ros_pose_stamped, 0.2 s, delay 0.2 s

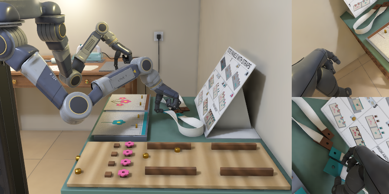R 595 21 31, 0 -1 -100, 93 37 0, 20, tips 17 22 107, 17 70 108, 6 44 64, -10 41 57, -21 41 52. L 374 443 127, 0 0 -100, -100 0 0, 46, tips 15 -5 124, 15 -89 125, 6 -44 74, -10 -40 66, -21 -39 59. Base. Camera 571 -1152 473, -5 95 -30, 100 5 -1
right_pose: {position: {x: 0.5953, y: 0.0212, z: 0.0307}, orientation: {x: 0.561, y: 0.828, z: -0.002, w: 0.001}}
right_gripper: {position: 0.0200}
right_thumb: {thumb_x: 0.0167, thumb_y: 0.0218, thumb_z: 0.1071}
right_index: {index_x: 0.0172, index_y: 0.0699, index_z: 0.1078}
right_middle: {middle_x: 0.0062, middle_y: 0.0437, middle_z: 0.0645}
right_ring: {ring_x: -0.0095, ring_y: 0.0414, ring_z: 0.0573}
right_little: {little_x: -0.0212, little_y: 0.0406, little_z: 0.0520}
left_pose: {position: {x: 0.3741, y: 0.4428, z: 0.1273}, orientation: {x: -0.707, y: 0.707, z: -0.001, w: 0.000}}
left_gripper: {position: 0.0463}
left_thumb: {thumb_x: 0.0150, thumb_y: -0.0050, thumb_z: 0.1241}
left_index: {index_x: 0.0149, index_y: -0.0889, index_z: 0.1254}
left_middle: {middle_x: 0.0064, middle_y: -0.0436, middle_z: 0.0740}
left_ring: {ring_x: -0.0096, ring_y: -0.0402, ring_z: 0.0657}
left_little: {little_x: -0.0210, little_y: -0.0388, little_z: 0.0593}
base: {forward: 0.0000, left: 0.0000, turn_left: 0.000}

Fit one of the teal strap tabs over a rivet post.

right_pose: {position: {x: 0.5773, y: -0.0079, z: 0.0557}, orientation: {x: 0.445, y: 0.896, z: 0.000, w: -0.001}}
right_gripper: {position: 0.0052}
right_thumb: {thumb_x: 0.0168, thumb_y: 0.0267, thumb_z: 0.1055}
right_index: {index_x: 0.0172, index_y: 0.0642, index_z: 0.1058}
right_middle: {middle_x: 0.0062, middle_y: 0.0447, middle_z: 0.0632}
right_ring: {ring_x: -0.0105, ring_y: 0.0423, ring_z: 0.0556}
right_little: {little_x: -0.0209, little_y: 0.0414, little_z: 0.0511}
left_pose: {position: {x: 0.3739, y: 0.4424, z: 0.1277}, orientation: {x: -0.707, y: 0.707, z: -0.001, w: 0.001}}
left_gripper: {position: 0.0462}
left_thumb: {thumb_x: 0.0150, thumb_y: -0.0047, thumb_z: 0.1241}
left_index: {index_x: 0.0148, index_y: -0.0890, index_z: 0.1254}
left_middle: {middle_x: 0.0065, middle_y: -0.0436, middle_z: 0.0741}
left_ring: {ring_x: -0.0097, ring_y: -0.0402, ring_z: 0.0658}
left_little: {little_x: -0.0207, little_y: -0.0388, little_z: 0.0593}
base: {forward: 0.0000, left: -0.0001, turn_left: 0.000}
